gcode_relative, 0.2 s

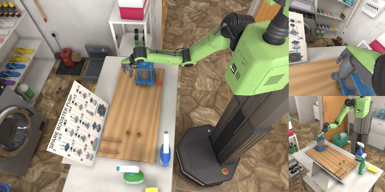R 548 -353 238, 9 15 -98, 50 -86 -9, 24, tips 15 20 124, 15 73 125, 7 44 74, -10 40 66. Base. Camera 532 426 1169, -5 -54 -84, -98 19 -7

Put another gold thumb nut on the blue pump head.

G91 G1 X15.0 Y26.8 Z-26.3 A0.6 B0.8 C7.9 S24.1
